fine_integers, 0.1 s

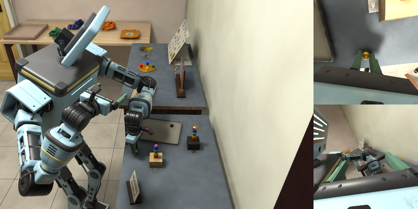R 411 -158 461, 5 100 -7, 99 -5 -14, 110. L 425 -3 20, 0 0 -100, 1 -100 0, 23. Base. Camera 900 -931 1014, -30 77 -56, 93 37 1
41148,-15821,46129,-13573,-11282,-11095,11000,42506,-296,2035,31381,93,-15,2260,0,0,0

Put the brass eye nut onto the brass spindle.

41120,-15821,46178,-13570,-11285,-11099,11000,43036,-494,5235,31377,504,-14,24,-25,1,0
